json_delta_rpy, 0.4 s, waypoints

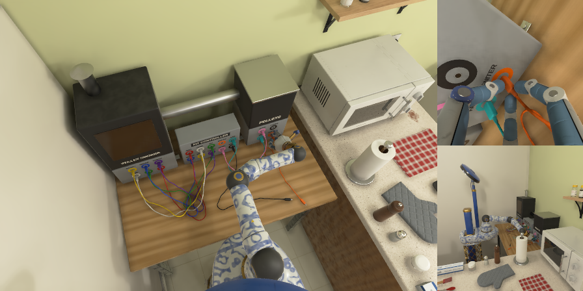R 641 -335 59, 76 1 -65, -65 0 -76, 16, tips 0 -17 147, 13 8 146, -12 8 146. Base. Camera 9 180 1335, 47 -15 -87, -32 -95 -1

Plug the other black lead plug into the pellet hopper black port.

{"arm": {"position": {"x": -4.2, "y": -1.2, "z": 0.5}, "rotation": {"roll": 0.0, "pitch": -0.3, "yaw": 0.2}, "grip": 0.17, "thumb": {"thumb_x": 0.0, "thumb_y": -2.7, "thumb_z": -0.2}, "index": {"index_x": 4.4, "index_y": 2.2, "index_z": 0.9}, "middle": {"middle_x": -5.9, "middle_y": 1.9, "middle_z": 0.2}}}
